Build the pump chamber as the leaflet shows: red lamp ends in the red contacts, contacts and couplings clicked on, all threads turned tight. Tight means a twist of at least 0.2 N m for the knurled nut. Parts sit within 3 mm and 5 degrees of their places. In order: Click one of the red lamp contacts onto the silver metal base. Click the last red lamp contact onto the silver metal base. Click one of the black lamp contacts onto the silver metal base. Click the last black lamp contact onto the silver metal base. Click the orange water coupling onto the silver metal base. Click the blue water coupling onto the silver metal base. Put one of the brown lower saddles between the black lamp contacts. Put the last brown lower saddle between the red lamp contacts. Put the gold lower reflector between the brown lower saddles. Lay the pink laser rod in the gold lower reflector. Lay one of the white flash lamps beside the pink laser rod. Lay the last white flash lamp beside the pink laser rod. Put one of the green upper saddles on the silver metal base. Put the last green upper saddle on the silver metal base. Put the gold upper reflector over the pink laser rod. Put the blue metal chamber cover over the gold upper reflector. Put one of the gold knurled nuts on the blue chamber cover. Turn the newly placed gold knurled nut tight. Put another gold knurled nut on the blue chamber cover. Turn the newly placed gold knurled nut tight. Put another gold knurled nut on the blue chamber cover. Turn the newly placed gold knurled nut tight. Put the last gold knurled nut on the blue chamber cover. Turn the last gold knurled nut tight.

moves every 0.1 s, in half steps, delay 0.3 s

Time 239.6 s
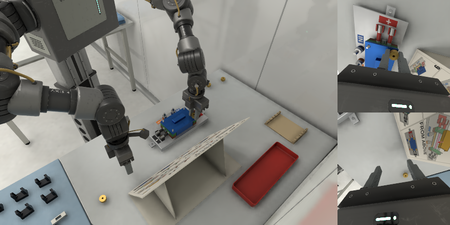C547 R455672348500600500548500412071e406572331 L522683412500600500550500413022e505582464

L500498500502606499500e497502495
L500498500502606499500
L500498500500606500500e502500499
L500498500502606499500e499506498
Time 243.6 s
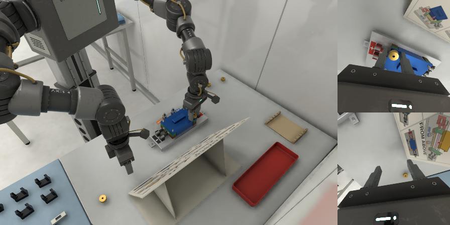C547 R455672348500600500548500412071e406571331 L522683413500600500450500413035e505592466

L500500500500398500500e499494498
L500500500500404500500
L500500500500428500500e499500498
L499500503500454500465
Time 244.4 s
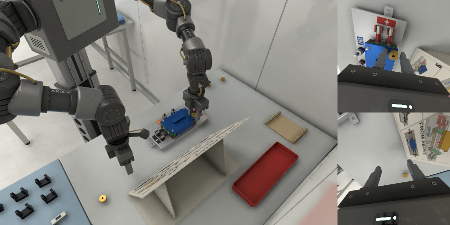C547 R455672348500600500548500412071e406571331 L522683412500600500565500424027e505592466

L500500500500542500500
L500500500500580500500e503478496
L500500500500598500500
L500500500500600500500
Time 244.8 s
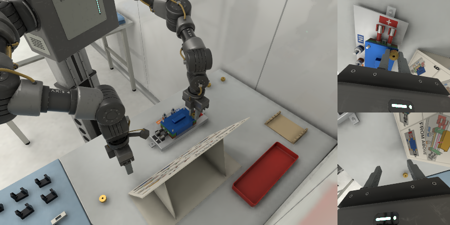C547 R455672348500600500548500412071e406571331 L522683413500600500562500422022e505591466

L500500500500600500500
L500500500500600500500
L500500500500600500500
L500500500502600499500
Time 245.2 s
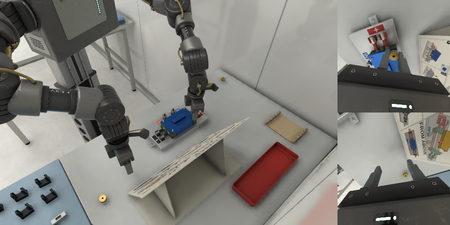C547 R455672348500600500548500412071e406571331 L522683413500600500496500400022e505587465

L500500500502602499500e495490496
L500500500500600500500
L500500500500600500500e500498500
L500500500502600499500e496502497
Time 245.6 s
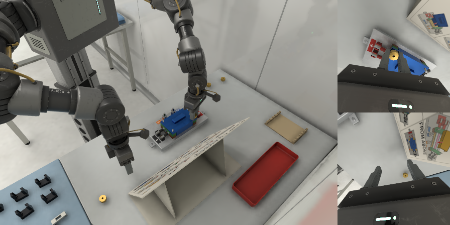C547 R455672348500600500548500412071e406572331 L522683412500600500429500429022e505583464

L501500502502600499500e498504496
L501500502500600500500e501498502
L501500502500600500500e502498499
L501500502500594500500e502502499
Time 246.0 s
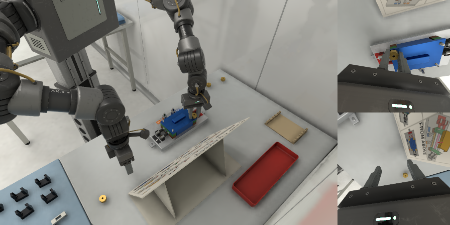C547 R455672348500600500548500412071e406571331 L522683412500600500400500496022e505583464

L500500500500558500500
L500500500500522500500
hold
hold
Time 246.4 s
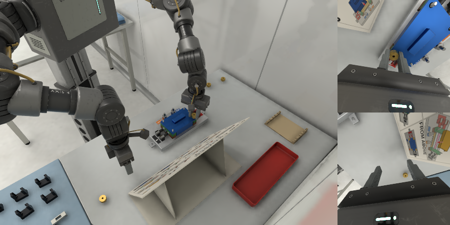C547 R455672348500600500548500412071e406571331 L522683412500600500420500560022e505583464

L500500500500534500500e500500500
L501500502500562500500
L501500502500548500500
L501500502502520499500
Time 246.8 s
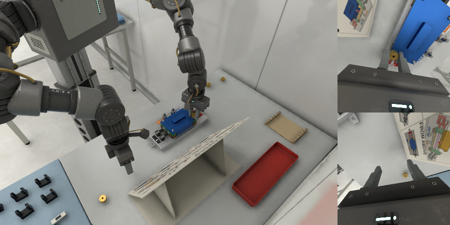C547 R455672348500600500548500412071e406571331 L522683412500600500424500565022e505582464

L500500500
hold
L500500500500504500513
hold
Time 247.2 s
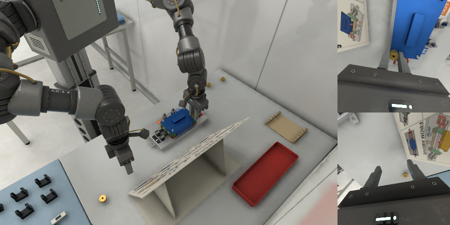C547 R455672348500600500548500412071e406571331 L522683412500600500444500583023e505581463

L500500500500502500500
hold
hold
hold
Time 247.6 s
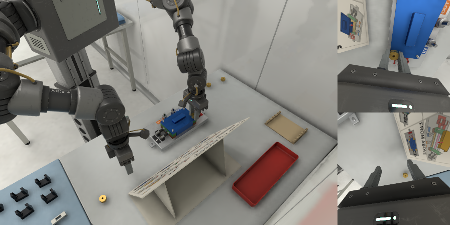C547 R455672348500600500548500412071e406571331 L522683412500600500444500583036e505581463

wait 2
L500490500
L502480504500498500500
L513472516500490500500e520486521
L526472532500482500500
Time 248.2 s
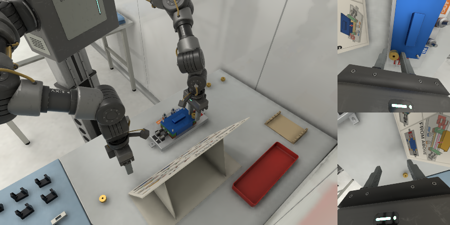C547 R455672348500600500548500412071e406571331 L522682412500600500445500583036e505581463

L546480555500468500500
L563490573500456500506
L569498581500450500500
L567500582501452502500
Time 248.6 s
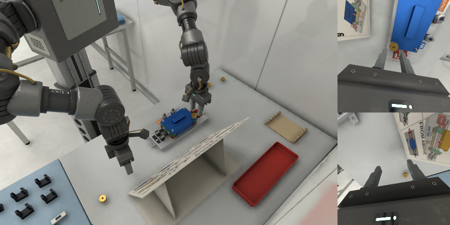C547 R455672348500600500548500412071e406572331 L527677419501600500434500575036e511578471

L567500582501452502500
L567498580500450500500
L563498582499450498500
L559500584500452500500
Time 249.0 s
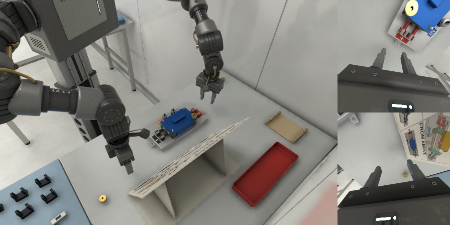C547 R455672348500600500548500412071e406572331 L542677436500600501412500547042e520578485

L553502590500452500500
L543500592500452500500
L539500597500452500500
L536500599500452500500
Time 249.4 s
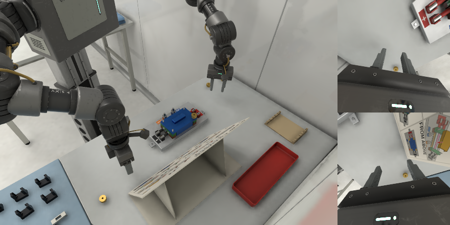C547 R455672348500600500548500412071e406572331 L555677454500600500401500512042e525579500

L535502597500452500500
L535508592500452500500
L533524589500452500500
L530542584500452500500
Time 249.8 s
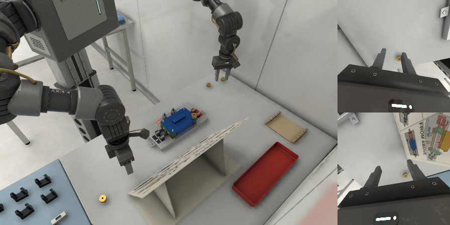C547 R455672348500600500548500412071e406572331 L563677476500600500403500475042e529580518

L524552564500460500500
L518552547502470499500
L509540527502484499500
L505524509499494498500
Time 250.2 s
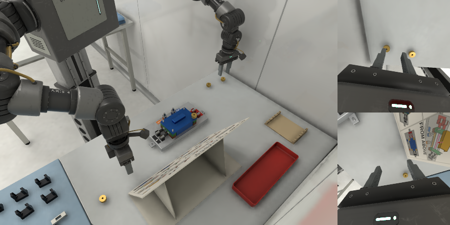C547 R455672348500600500548500412071e406572331 L569685493499600500417499444042e528586527

L501510502
hold
hold
L500508500
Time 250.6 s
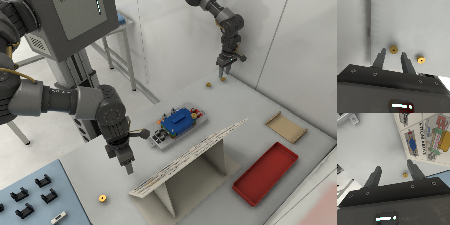C547 R455672348500600500548500412071e406572331 L571691496500600500422500438042e528590528

L500518500
L500528500
L502530499
L502524499
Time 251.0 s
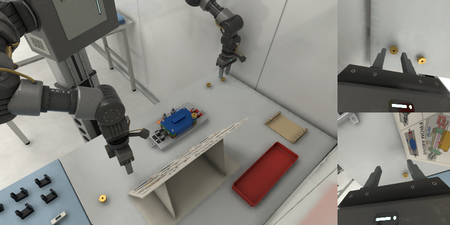C547 R455672348500600500548500412071e406572331 L571693496500600500422500438042e527592527

L500516500500500500460
L499508498500500500460
L500504500500500500460
L500500500500500500470
